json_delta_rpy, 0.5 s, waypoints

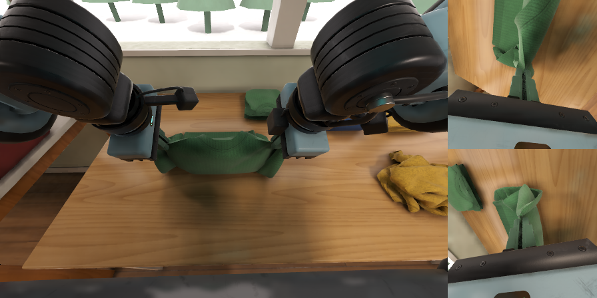R 440 -124 178, 40 1 -92, -92 2 -40, 4. L 442 127 179, 41 0 -91, -91 0 -41, 4. Base. Head -1 50. Camera 218 -2 419, 65 -2 -76, -2 -100 0

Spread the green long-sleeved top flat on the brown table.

{"right": {"position": {"x": -15.6, "y": 0.7, "z": -14.7}, "rotation": {"roll": -0.5, "pitch": 1.8, "yaw": 0.0}, "grip": 0.00}, "left": {"position": {"x": -15.7, "y": -0.6, "z": -13.8}, "rotation": {"roll": 0.0, "pitch": 1.8, "yaw": 0.0}, "grip": 0.00}, "base": {"forward": 0.0, "left": -0.1, "turn_left": 0.0}}
